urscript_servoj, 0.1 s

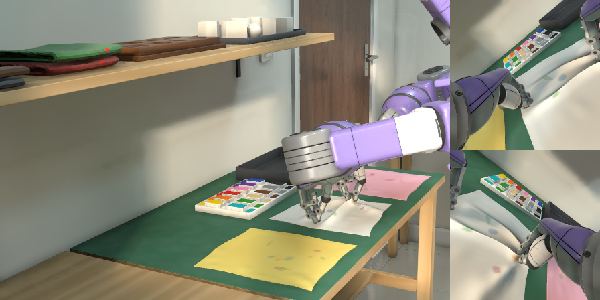R joints 120 44 -106 134 -144 81 -82, 456 -93 18, 1 0 -100, 100 0 1, 0, tips 13 33 124, 23 45 124, 6 47 124, -10 41 57. L joints 112 46 -98 135 35 -85 93, 454 97 21, 2 0 -100, -100 1 -2, 0, tips 16 -46 124, 25 -47 125, 6 -46 125, -10 -43 56. Torso joints 316. Base. Camera -219 1451 544, 55 -80 -23, -83 -56 -3
servoj([2.0860, 0.7752, -1.8458, 2.3307, -2.5057, 1.4212, -1.4340]) # right
rq_move(255) # right
set_thumb([0.013, 0.033, 0.124]) # right
set_index([0.023, 0.045, 0.124]) # right
set_middle([0.006, 0.047, 0.124]) # right
set_ring([-0.010, 0.041, 0.057]) # right
servoj([1.9607, 0.8072, -1.7073, 2.3477, 0.6039, -1.4816, 1.6153]) # left
rq_move(255) # left
set_thumb([0.016, -0.046, 0.124]) # left
set_index([0.025, -0.047, 0.125]) # left
set_middle([0.006, -0.046, 0.125]) # left
set_ring([-0.010, -0.043, 0.056]) # left
set_torso([0.316])
set_base([0.000, 0.000, 0.0000])

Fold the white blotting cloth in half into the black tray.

servoj([2.0834, 0.7763, -1.8489, 2.3296, -2.5139, 1.4216, -1.4333]) # right
set_thumb([0.021, 0.077, 0.100]) # right
set_index([0.016, 0.027, 0.113]) # right
set_middle([0.004, 0.029, 0.112]) # right
servoj([1.9646, 0.8036, -1.7002, 2.3723, 0.6086, -1.5062, 1.6235]) # left
rq_move(223) # left
set_thumb([0.016, -0.022, 0.125]) # left
set_index([0.025, -0.073, 0.127]) # left
set_middle([0.007, -0.073, 0.127]) # left
set_ring([-0.010, -0.042, 0.061]) # left
